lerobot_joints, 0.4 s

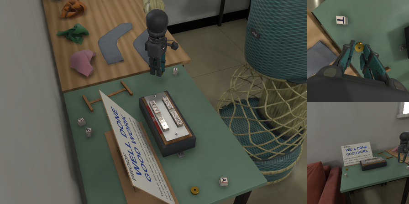R joints 106 38 72 118 97 77 -57, 626 -59 48, 0 1 -100, 71 70 1, 24. Torso joints 486. Camera 973 863 822, -24 -67 -70, -94 35 -2
{"j1.pos": 105.8, "j2.pos": 37.6, "j3.pos": 72.2, "j4.pos": 118.0, "j5.pos": 97.4, "j6.pos": 76.8, "j7.pos": -56.8, "grip.pos": 22, "t1.pos": 485.6}

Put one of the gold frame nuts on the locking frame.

{"j1.pos": 106.2, "j2.pos": 27.1, "j3.pos": 76.2, "j4.pos": 107.3, "j5.pos": 102.1, "j6.pos": 79.5, "j7.pos": -74.4, "grip.pos": 0, "t1.pos": 486.1}
